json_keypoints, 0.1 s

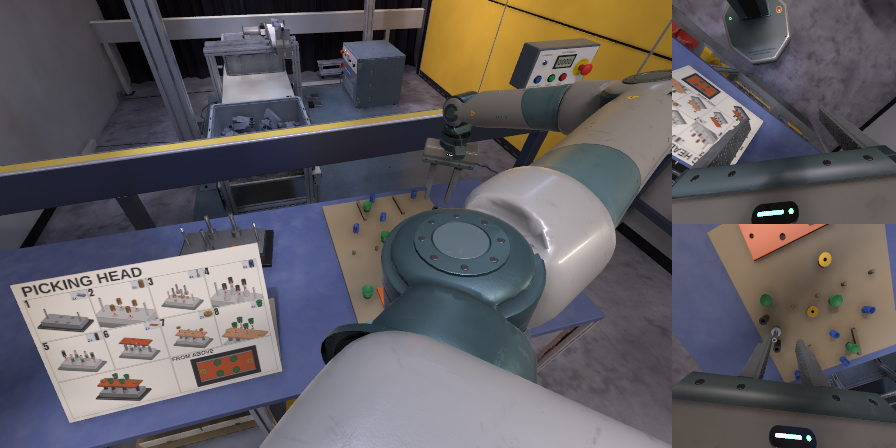R 154 -826 143, 0 1 -100, 99 16 0, 44. L 498 155 367, 0 0 -100, 0 100 0, 128. Base. Head -62 45. Camera 90 -75 718, 33 -63 -70, -89 -46 0
{"right": {"points": [153.4, -826.5, 262.9, 122.1, -830.9, 142.8, 185.3, -820.6, 143.0]}, "left": {"points": [497.8, 154.6, 486.7, 497.6, 228.7, 366.8, 497.6, 80.7, 366.6]}, "base": [0.0, 0.0, 0.000], "head": [-1.089, 0.779]}

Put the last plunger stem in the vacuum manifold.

{"right": {"points": [136.3, -840.4, 242.4, 103.9, -844.4, 122.6, 167.4, -835.8, 122.3]}, "left": {"points": [498.0, 154.3, 486.7, 498.0, 228.4, 366.8, 498.0, 80.4, 366.7]}}
